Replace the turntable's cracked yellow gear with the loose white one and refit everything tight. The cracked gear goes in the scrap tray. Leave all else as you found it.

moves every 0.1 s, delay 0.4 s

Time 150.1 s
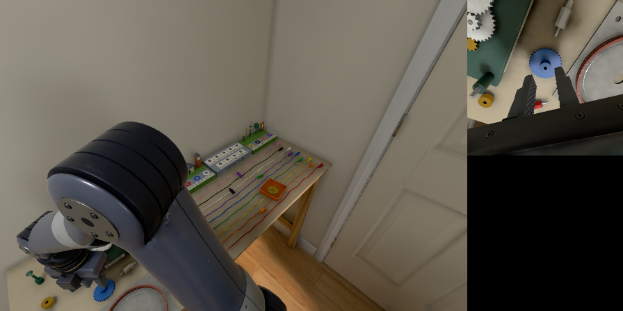C538 R412649306500600500600500497028e473536288

R501510500
R501503500
hold
R501499501500500500472
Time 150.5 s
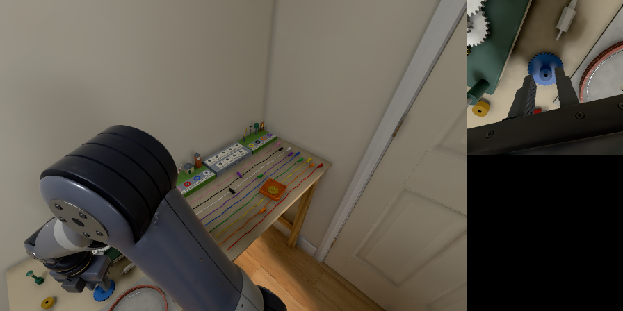C538 R412655307500600500600500497028e469537289

hold
hold
hold
hold
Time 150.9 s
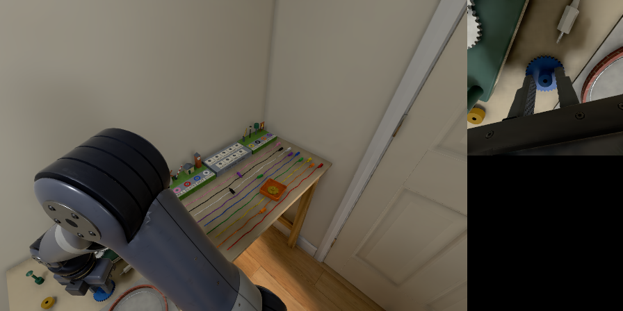C538 R412658306500600500600500497028e468538289

hold
R500486501
R497472504
R491466514
R483468525
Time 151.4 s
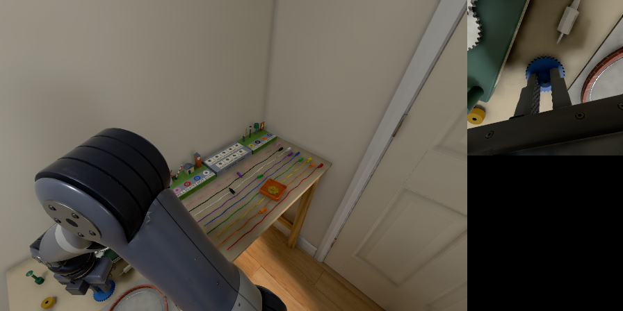C538 R412658307500600500600500497017e468538289

R477474533500500500500
R474479537
R473485539
R473489538
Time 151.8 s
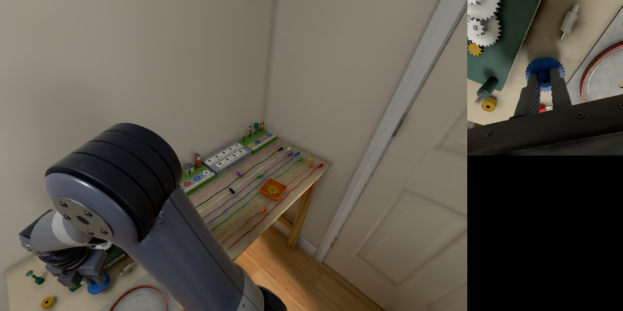C538 R410648310500600500600500497017e472536289

R479497531
R485503523
R493504512
R498501503
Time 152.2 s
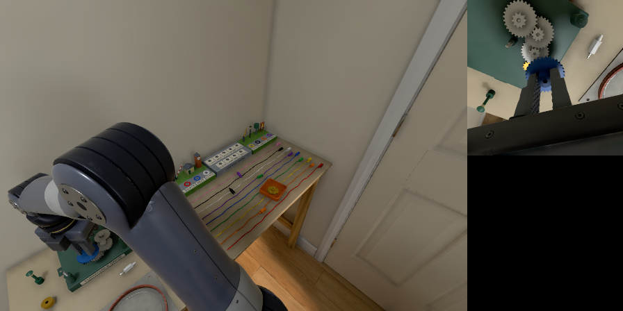C538 R398639325500600499600500497017e466540295

hold
hold
hold
hold
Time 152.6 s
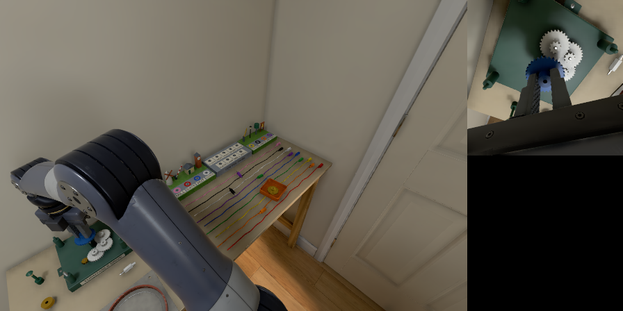C538 R391639335501600499600499497017e460546301

R502502500
R502504500
R501504500
R501504500
R501505500
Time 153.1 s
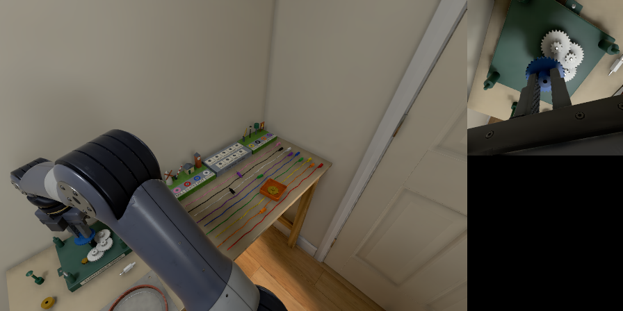C538 R391639335500600500600500497017e460546301

R501507500
R501508500
R501508500
R501509500
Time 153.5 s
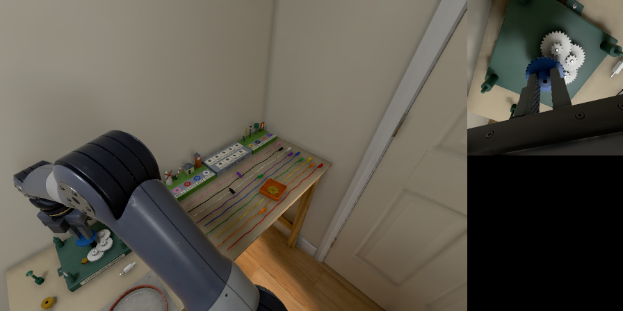C538 R391642335500600500600500497017e459546301

R501509500
R501505500
hold
hold
